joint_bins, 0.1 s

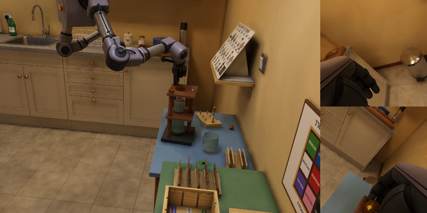R joints -3 47 109 72 -72 -40, 431 -386 303, -1 0 -100, 60 80 -1, 17, tips 13 31 124, 22 64 125, 5 63 124, -11 40 63, -27 38 56. L joints -20 3 139 0 -80 0, 346 284 320, 2 5 -100, -100 2 -2, 31, tips 15 -24 125, 23 -70 125, 5 -69 125, -11 -40 66, -27 -37 59. Torso joints 700. Base. Camera -352 -1622 792, 45 80 -40, 88 -47 5

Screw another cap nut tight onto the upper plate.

119 120 138 91 133 176 7 128 127 129 128 128 128 128 128 128 128 128 128 128 128 127 128 128 128 128 128 128 82 128 128 128 128 128 128 128 128 128 128 128 128 128 128 128 128 128 128 128
